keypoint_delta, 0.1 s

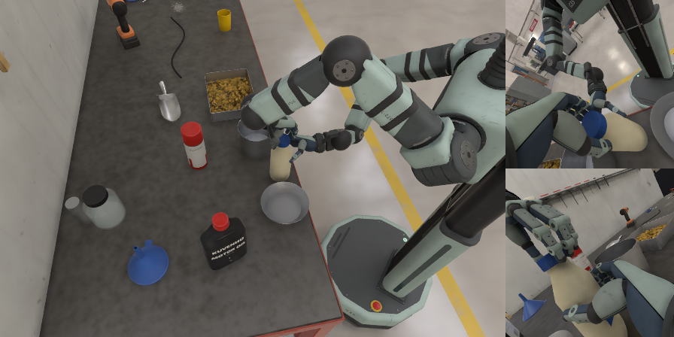R 88 811 646, -70 9 -71, -71 -2 70, 59, tips 18 1 105, 22 73 105, 4 72 105, -10 71 102. L 85 736 635, -1 100 0, -82 -1 -58, 55, tips 13 -5 104, 18 -73 106, 3 -73 106, -11 -73 102. Camera 910, -1 81 59, 100 1 0

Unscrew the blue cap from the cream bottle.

R500508500490504511511506490t501562475i495463490m499480496r499491499 L499500500503501503496501498t500496500i500501500m500503500r500503500
